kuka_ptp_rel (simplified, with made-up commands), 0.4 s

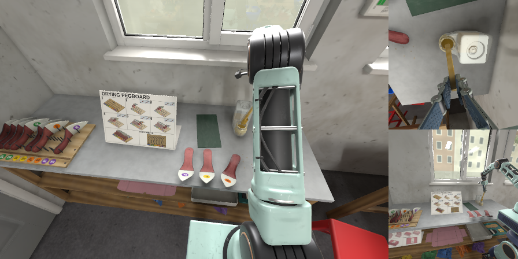R joints -7 48 -18 66 -4 63 78, 666 -111 252, 6 -28 -96, 99 16 1, 13. Torso joints 408. Base. Head 6 49. Camera -2 143 762, 66 7 -75, 10 -99 0

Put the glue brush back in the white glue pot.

PTP_REL {A1 -0.66, A2 -0.42, A3 -0.37, A4 0.17, A5 -0.42, A6 0.30, A7 0.50}
GRIP(9.7)
